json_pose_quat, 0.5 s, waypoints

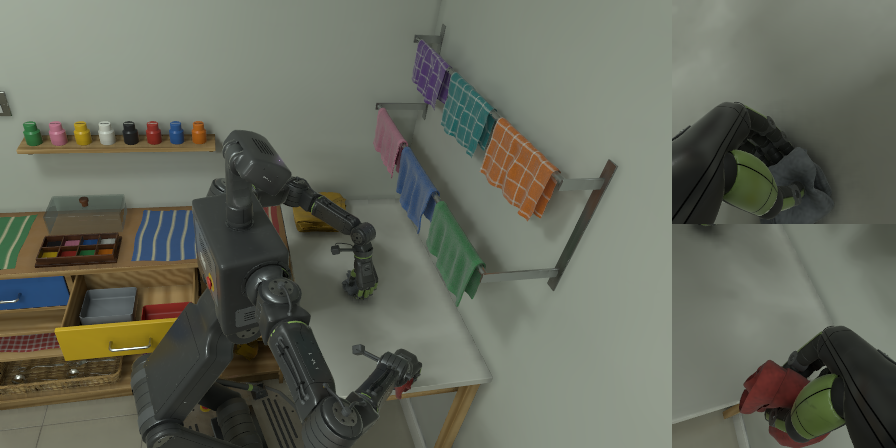R 355 -325 246, 8 4 -100, 84 54 9, 14, tips 14 26 125, 22 54 126, 4 56 126, -13 49 122, -28 50 109. L 437 65 189, -1 37 -93, -1 93 37, 28, tips 15 -24 124, 21 -68 125, 4 -67 125, -12 -66 122, -28 -70 110. Base. Camera -252 -944 1383, 40 69 -60, 90 -44 10
{"right": {"position": [0.355, -0.325, 0.246], "rotation": [0.022, 0.477, 0.878, 0.038], "gripper": 0.014, "thumb": [0.014, 0.026, 0.125], "index": [0.022, 0.054, 0.126], "middle": [0.004, 0.056, 0.126], "ring": [-0.013, 0.049, 0.122], "little": [-0.028, 0.050, 0.109]}, "left": {"position": [0.437, 0.065, 0.189], "rotation": [0.003, 0.003, -0.982, -0.188], "gripper": 0.028, "thumb": [0.015, -0.024, 0.124], "index": [0.021, -0.068, 0.125], "middle": [0.004, -0.067, 0.125], "ring": [-0.012, -0.066, 0.122], "little": [-0.028, -0.070, 0.110]}, "base": [0.000, 0.000, 0.000]}

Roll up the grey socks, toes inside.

{"right": {"gripper": 0.000, "thumb": [0.015, 0.030, 0.124], "index": [0.021, 0.052, 0.125], "middle": [0.004, 0.054, 0.125], "ring": [-0.012, 0.048, 0.121]}, "left": {"position": [0.437, 0.066, 0.187], "gripper": 0.002, "thumb": [0.015, -0.033, 0.124], "index": [0.021, -0.060, 0.125], "middle": [0.004, -0.058, 0.125], "ring": [-0.012, -0.055, 0.122], "little": [-0.028, -0.059, 0.110]}}
